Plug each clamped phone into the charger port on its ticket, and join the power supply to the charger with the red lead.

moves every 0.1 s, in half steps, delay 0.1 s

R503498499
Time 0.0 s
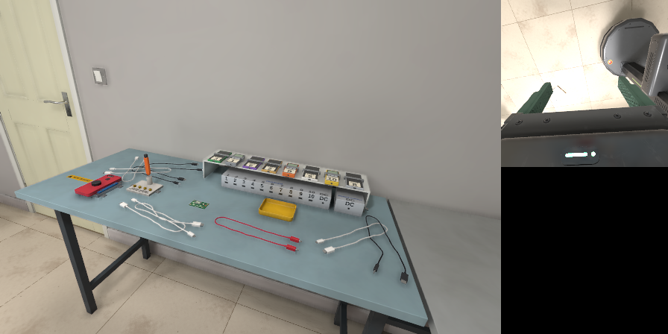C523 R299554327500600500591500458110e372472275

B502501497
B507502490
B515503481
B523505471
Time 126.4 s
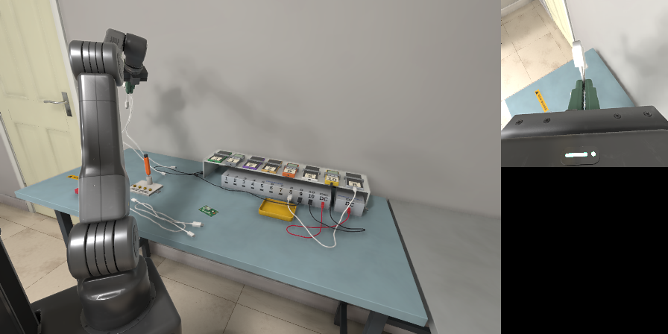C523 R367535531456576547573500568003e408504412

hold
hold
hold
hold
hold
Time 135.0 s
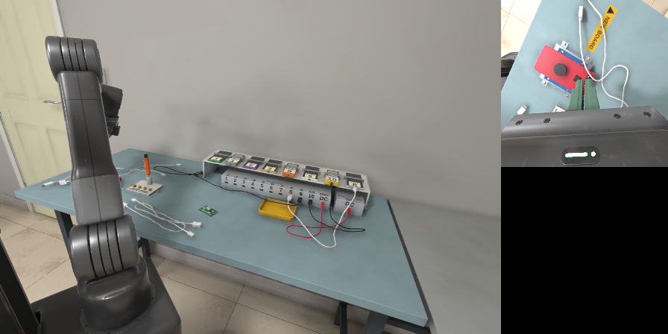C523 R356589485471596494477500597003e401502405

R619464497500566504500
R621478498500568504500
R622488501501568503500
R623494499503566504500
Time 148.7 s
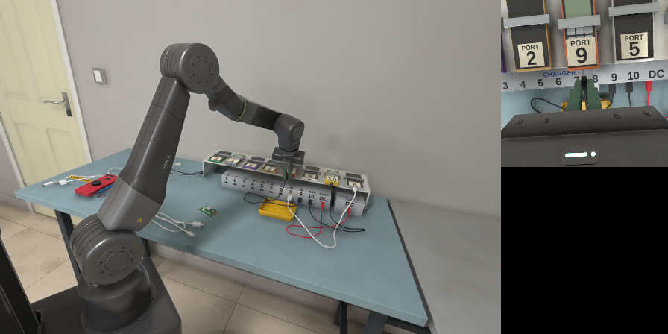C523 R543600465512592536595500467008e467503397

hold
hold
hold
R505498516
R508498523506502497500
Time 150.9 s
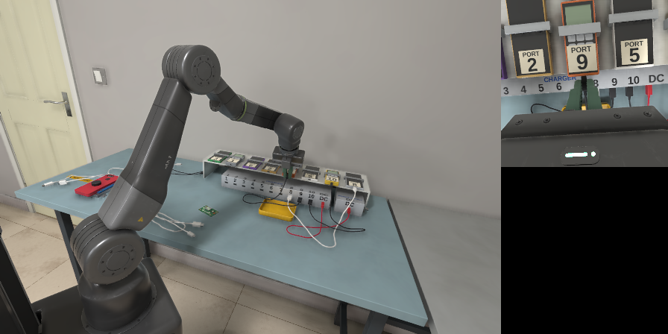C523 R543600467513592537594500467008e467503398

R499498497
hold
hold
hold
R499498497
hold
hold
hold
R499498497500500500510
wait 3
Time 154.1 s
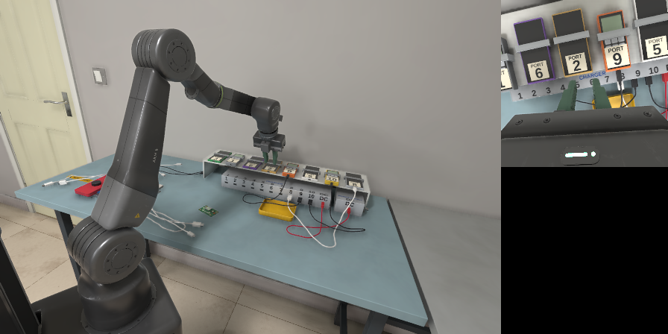C523 R523588475517592534589500455026e454497394

R388498563500520500500
R389498564502520501500
R389498564502522501500
R389498564500522500500
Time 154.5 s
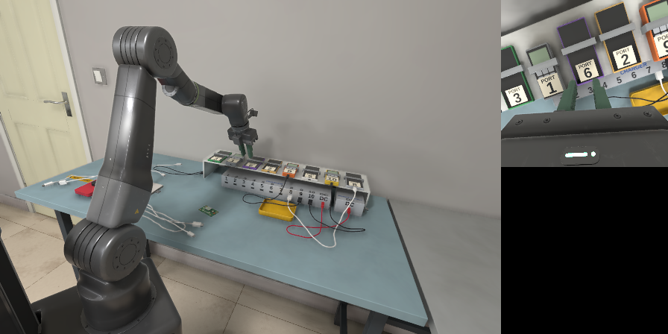C523 R500587489523592532582500442026e443496397

R389498564500520500500
R389500561502520501500
R390498562502520501500
R390498562502520501500
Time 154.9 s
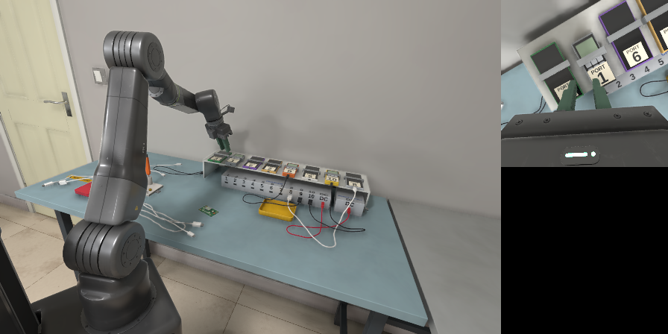C523 R475587503528592528572499430026e434498404

R390500562502522501500
R390502562500522500500
R390506562500520500500
R392512563502520501500
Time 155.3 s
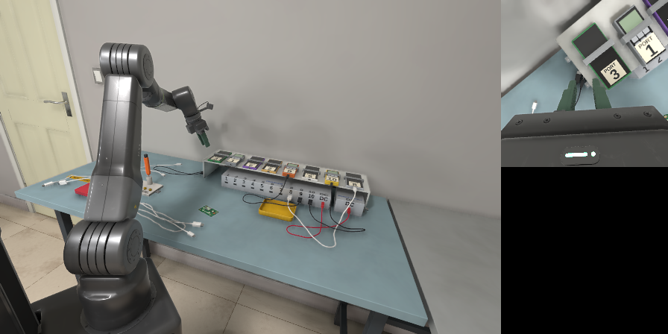C523 R452588517532592523560499420026e424504415

R393524561502520501500
R394534559500518500500
R400548556500518500500
R409562552502518501500
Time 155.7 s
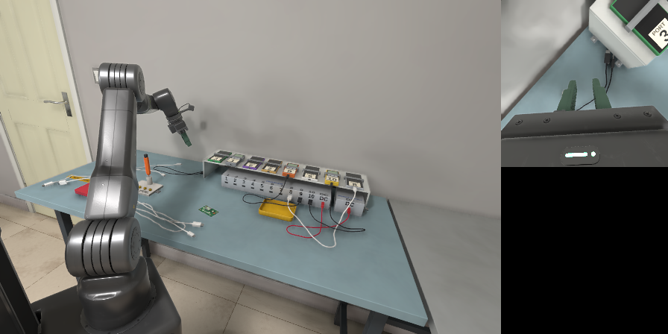C523 R429594530535592518547499412026e413516429

R426568542502514501500
R440566532502510501500
R462556521502506501500
R482546509
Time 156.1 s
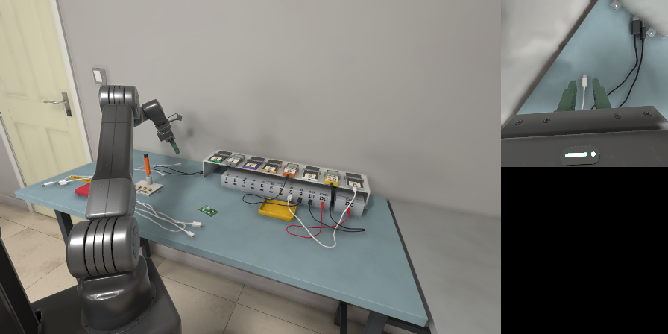C523 R413608539536592515538500408026e403531440

R497528501
R501510498499500502500
hold
R501498498500500500500
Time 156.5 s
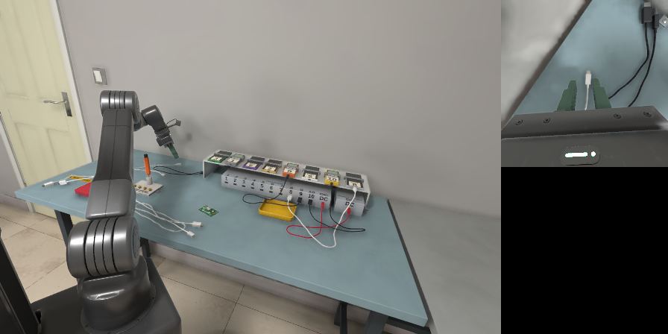C523 R412613540536592514538500407026e401535443

hold
R502504496500504500500
R505512496500508500500
R507524495500512500500
R511534492500516500500
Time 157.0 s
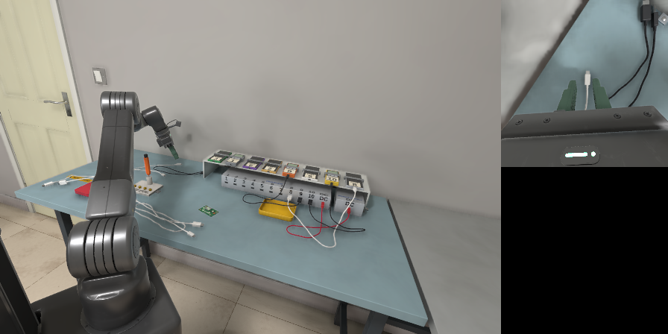C523 R413615540536592513535500406026e401536443

R510536494502516501500
R505532496
R502520496
R501508498
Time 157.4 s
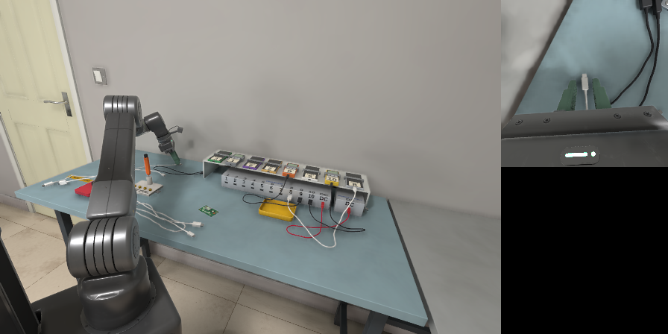C523 R414622539537592510526500403026e401540446

hold
R499498497500500500474
hold
hold
hold
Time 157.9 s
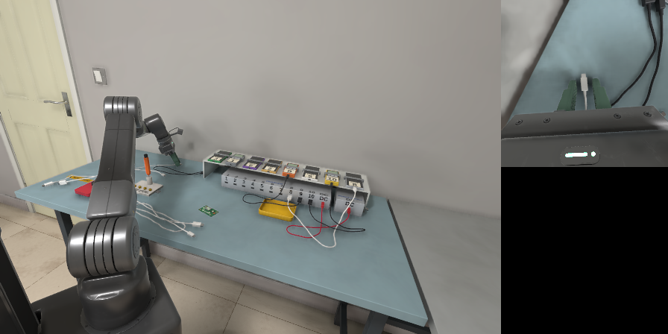C523 R414624539537592510526500403026e401540446

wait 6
R501498498
hold
R502498496
hold
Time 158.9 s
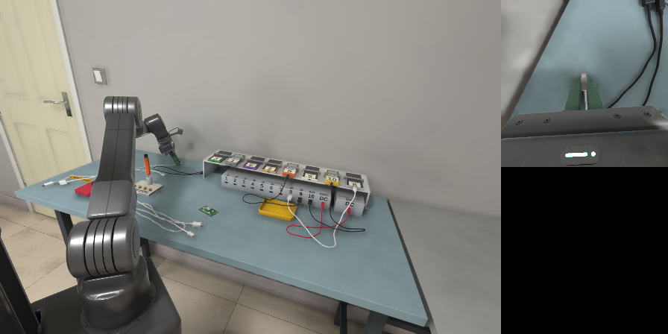C523 R414624539537592510526500403010e401540446

hold
R501496498
R501480498
R499460497501500498500
R494434494502492496500
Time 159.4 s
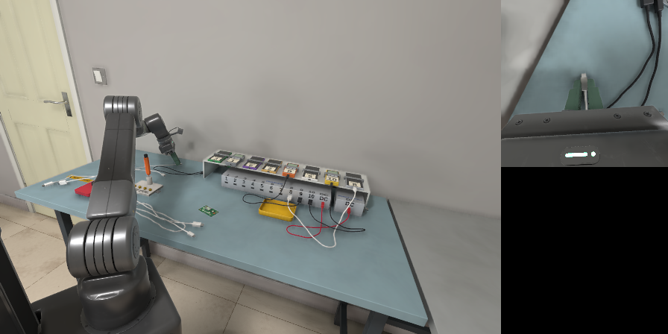C523 R415622539537592510526500403010e402539445

R486412493500480496500
R480386487501468494500
R474370484505458491500
R469356481506452489500
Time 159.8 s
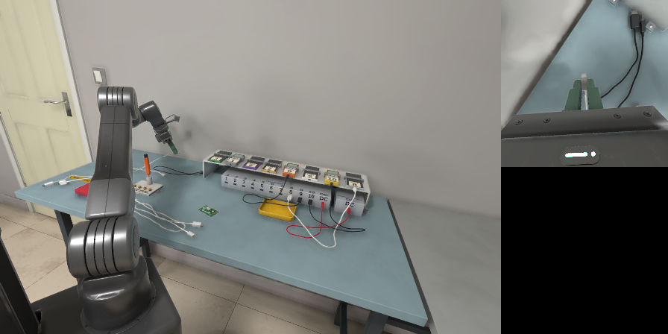C523 R412604537539591516539500408010e401530439

R468350483507450490500
R466348482506448492500
R467346480506448492500
R466346482508448493500
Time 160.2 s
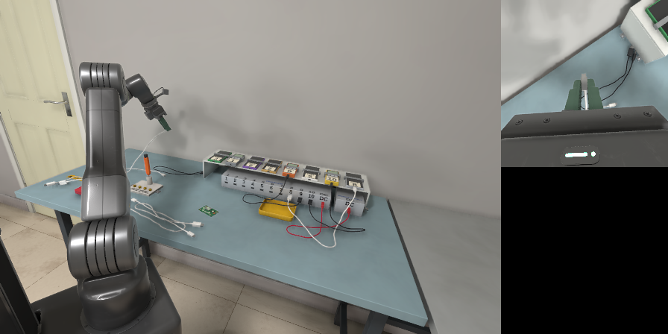C523 R405573534535587534570500428010e402514424

R468346483510450494500
R474346482512450495500
R483346477512452495500
R504348471514462496500
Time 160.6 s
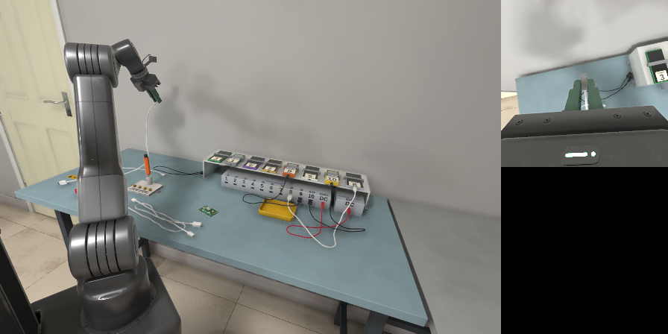C523 R398540530523582552591500459010e405504411

R528356465516472495500
R550376461515484497500
R560400464515492497500
R556428471513500498500
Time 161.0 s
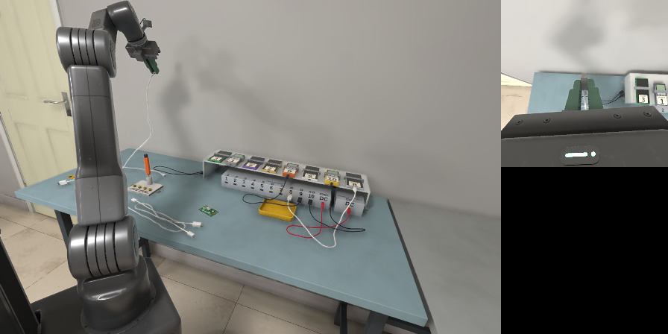C523 R403510523513576564598500480010e410498401

R546450477508504498500
R531470485
R522480489503502499500
R529476484505504498500
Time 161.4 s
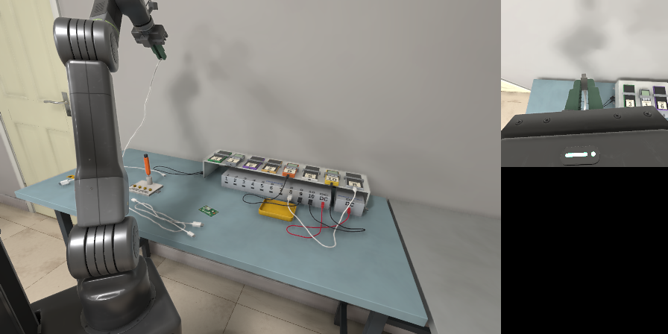C523 R412498518514571569598500480010e414495395

R543466475507506499500
R566452460510508498500
R584446447510512498500
R596448429508514498500
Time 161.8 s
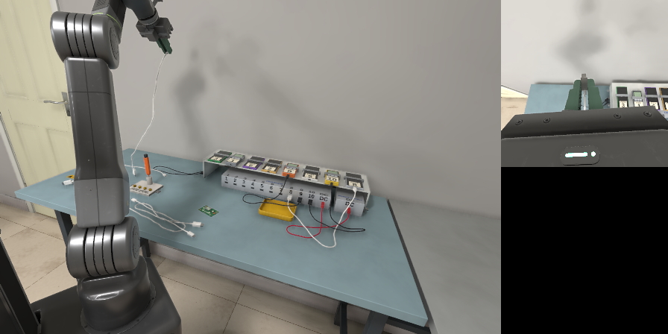C523 R421491514518567572597500476010e418492389

R599460419506516497500
R585476421505516498500
R564490434503514499500
R542498454500508500500
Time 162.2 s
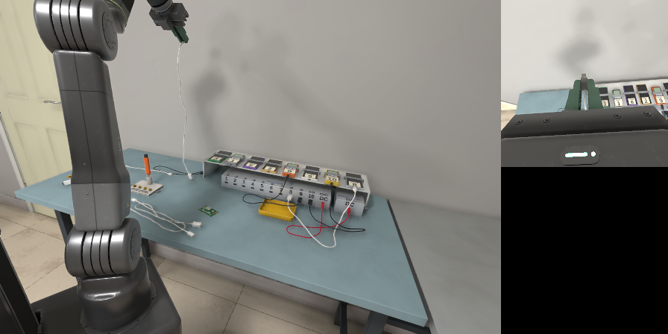C523 R441483498526563573594500466010e424488374

R528502469498506499500
R521504473498506499500
R526506468497506501500
R543514453497506501500
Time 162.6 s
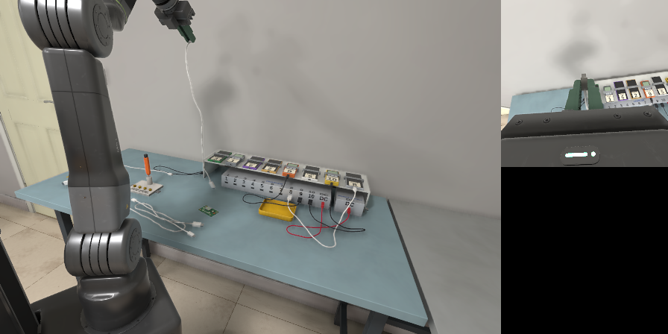C523 R448483490531563571592499461010e425487367

R564528439496508503500
R585548429494510503500
R600568431491508504500
R606590441490504506500
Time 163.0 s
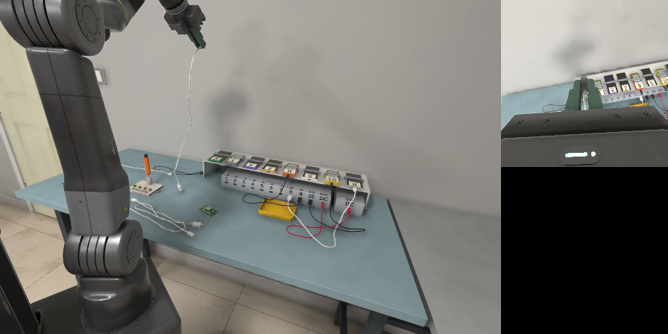C523 R461489479533566568590500456010e427487356

R607602452488500505500
R606610463486498504500
R603614468486496506500
R603616473487496507500
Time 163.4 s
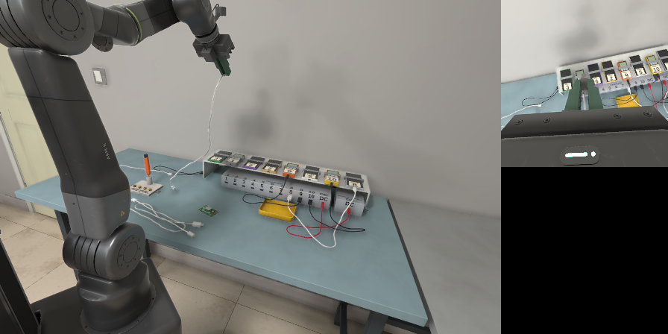C523 R484510468531572562590500456010e425487351

R603616473487496507500
R601616472486496504500
R601616472486496504500
R603614473486496504500
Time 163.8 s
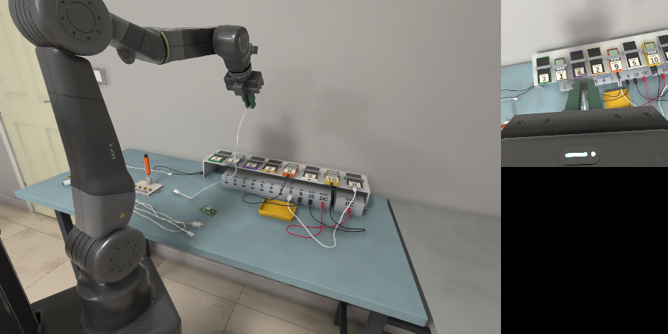C523 R506536462525579556591500459010e429487360

R603614473486496506500
R601614472486496504500
R601614472486496504500
R601614472486496504500
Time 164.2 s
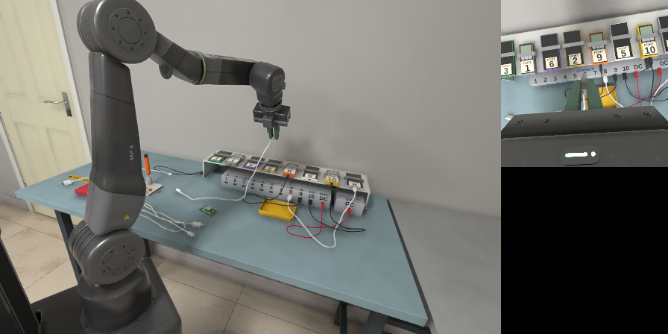C523 R528561457520585548593500462010e444490374

R601612472486496504500
R593606474488496505500
R584598479489496503500
R569580498492496502500
